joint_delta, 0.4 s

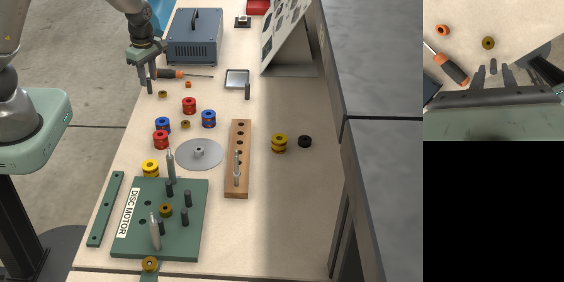R joints -1 25 40 122 -24 41 87, 383 237 53, 0 0 -100, -50 -87 0, 34. Torso joints 524. Camera 726 -932 782, -10 76 -64, 99 10 -4

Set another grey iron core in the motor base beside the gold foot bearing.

R491510490504489487509500
